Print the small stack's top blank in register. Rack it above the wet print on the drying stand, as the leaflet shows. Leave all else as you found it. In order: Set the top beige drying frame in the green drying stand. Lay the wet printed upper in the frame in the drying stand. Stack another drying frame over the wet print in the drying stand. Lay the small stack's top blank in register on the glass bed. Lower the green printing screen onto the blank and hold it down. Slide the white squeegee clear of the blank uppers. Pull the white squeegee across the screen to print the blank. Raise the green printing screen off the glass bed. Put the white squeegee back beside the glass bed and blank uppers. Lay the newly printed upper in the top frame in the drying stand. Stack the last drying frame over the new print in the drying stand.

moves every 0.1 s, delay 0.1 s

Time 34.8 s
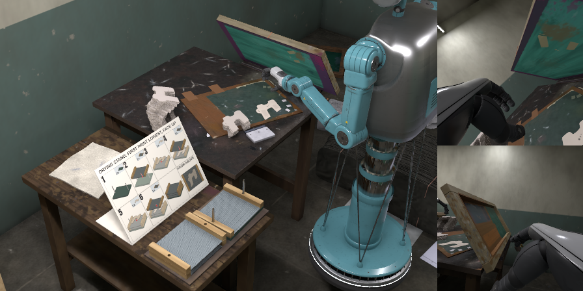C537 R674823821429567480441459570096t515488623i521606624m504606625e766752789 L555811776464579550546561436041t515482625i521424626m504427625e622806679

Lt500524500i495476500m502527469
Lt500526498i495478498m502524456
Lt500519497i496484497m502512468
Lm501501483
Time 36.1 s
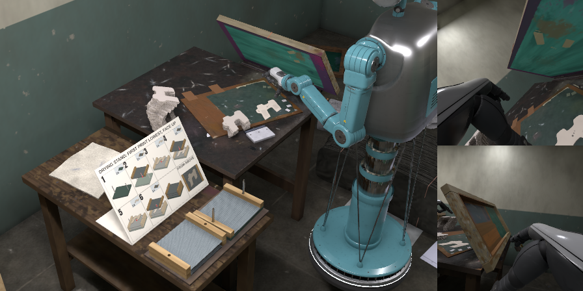C537 R674823821429567480441459570096t515488623i521606624m504606625e766752789 L555816779468584544550554432056t516502624i515406627m506456574e617806683

L500530524486500490500t500488488i500508491e468494523
L501530525486500490500t500488484i500511484e466492524
L501530525486500489500t501491487i501510483e465489527
L500530524486500489500t500495493i500504491e466485530
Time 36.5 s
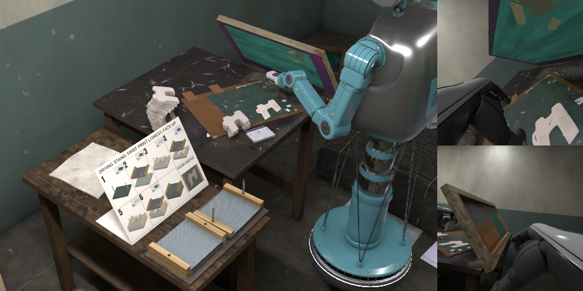C537 R674823821429567480441459570096t515488623i521606624m504606625e766752789 L556829789482595525556531423033t516486611i515420615m506456574e603803694

L500530524486500490500t500497497i501503496e467481532
L501529523487500490500e471478534
L500523518489500492500t500496499i501506498m500500498e481480531
L500516513492500494500t500499500i500501500m500500501e488484525
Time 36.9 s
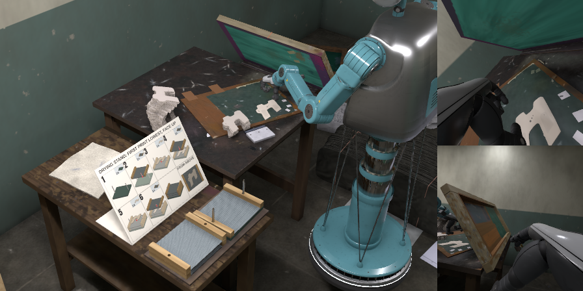C537 R674823821429567480441459570096t515488623i521606624m504606625e766752789 L556842798496600505559507420027t516482606i516424608m506456574e592794707

L501509507t500501500m500500501e493491514
L500503503499500499500e497497504
hold
hold
